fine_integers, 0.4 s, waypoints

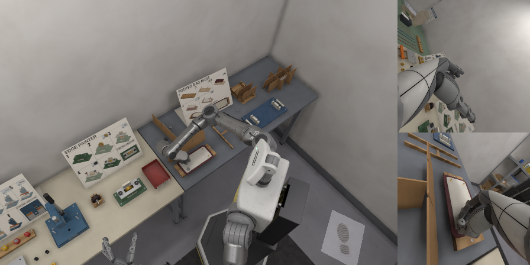R 532 -183 46, 0 0 -100, -91 -42 -1, 17, tips 16 33 134, 26 67 135, 7 67 136, -11 44 71. L 508 452 488, 57 -81 17, -82 -57 2, 104, tips 9 10 133, 25 -112 135, 7 -113 135, -11 -113 131. Base. Camera 146 596 1735, 19 -51 -84, -91 -41 4
53230,-18341,4609,-26455,16869,-53,1743,1569,3332,13448,2566,6719,13549,699,6669,13560,-1063,4365,7115,50793,45226,48756,14770,-7483,17416,10370,877,988,13310,2492,-11247,13484,651,-11253,13532,-1136,-11315,13132,0,0,0

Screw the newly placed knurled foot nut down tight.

53224,-18381,4603,-26453,16870,-62,124,1655,3862,13267,2489,6436,13485,706,6298,13401,-1061,4365,7125,50805,45211,48761,14775,-7499,17417,10370,877,986,13311,2492,-11248,13484,651,-11251,13532,-1136,-11314,13132,-5,-7,-1
